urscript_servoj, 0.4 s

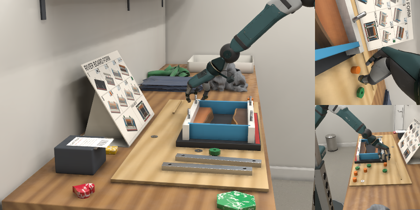R joints 103 34 100 2 -40, -92 -619 67, -43 -13 -89, 31 -95 0, 25, tips 15 19 124, 16 75 125, 6 44 74. Torso joints 595. Base. Camera 1685 -432 462, -96 -19 -23, -19 98 -1
servoj([1.7964, 0.5858, 1.7535, 0.0313, -0.6961])
rq_move(188)
set_thumb([0.015, 0.019, 0.124])
set_index([0.016, 0.075, 0.125])
set_middle([0.006, 0.044, 0.074])
set_torso([0.595])
set_base([0.000, 0.000, 0.0000])

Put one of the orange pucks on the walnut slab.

servoj([1.7967, 0.6393, 1.7706, -0.0496, -0.7034])
set_index([0.015, 0.075, 0.125])
set_middle([0.006, 0.044, 0.075])
set_base([0.000, 0.000, -0.0004])
